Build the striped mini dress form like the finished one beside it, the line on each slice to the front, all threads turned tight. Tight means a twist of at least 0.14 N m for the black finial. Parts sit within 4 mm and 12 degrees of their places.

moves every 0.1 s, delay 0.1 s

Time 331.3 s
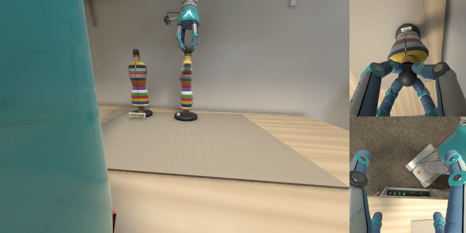C518 R578458214489594468436518575126t500427623i572500623m500572623r428500623e589422160 L510475384500600500471500596022t500517623i518500622m500482622r482500622e451435345 E556518

L499500499500554500500
L499500499500554500500
L499499499500553500500e499502501
L499499499500553500500
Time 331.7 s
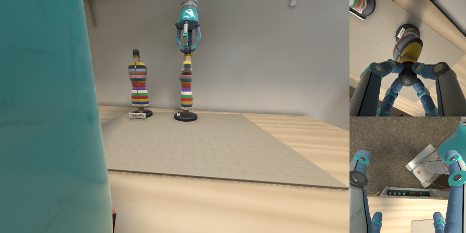C518 R578458214489594468436518575126t500427623i572500623m500572623r428500623e589422160 L510475384500600500540500592022t500517623i518500623m500482622r482500622e451437346 E556518

L499500499500553499500
L499500499499553499500
L499500499500553500500
L499500499500553500500e501501501
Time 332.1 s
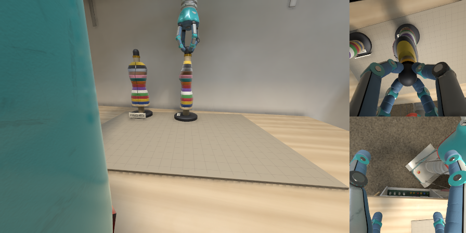C518 R578458214489594468436518575126t500427623i572500623m500572623r428500623e590422160 L510475384501600500594499535022t500517623i518500623m500482622r482500622e450439347 E556518

L499499499500554500500
L499500500500554500500
L499500500500553500500
L499499500500553500500
